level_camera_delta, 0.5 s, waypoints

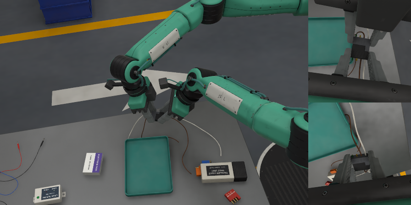R -73 919 742, 28 96 -4, 15 0 99, 32. L -35 918 736, -58 81 9, 16 0 99, 32. Camera 1843, -5 76 65, 100 7 0

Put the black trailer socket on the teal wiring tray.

R502501500500500502525 L503500501500500499490
